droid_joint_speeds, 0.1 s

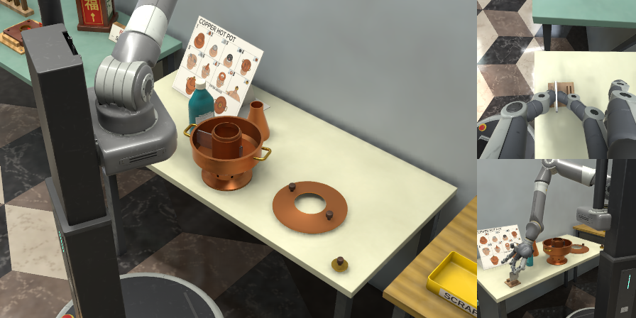R joints -48 65 26 115 16 -22 31, 161 547 96, -9 48 -87, 94 32 8, 0, tips 0 -12 175, 30 107 171, 0 8 177, -30 110 169. Torso joints 851. Base. Camera -274 -1460 1546, 31 71 -64, 92 -40 0

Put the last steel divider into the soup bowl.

[0.07, -0.57, 0.08, 0.33, 0.08, 0.25, -0.01, 1.00, 0.000, 0.000, 0.000, 0.000, 0.000, 0.000, 0.000, 0.000, 0.000, 0.000, 0.000, 0.000, -0.001, 0.000, 0.000, 0.00]
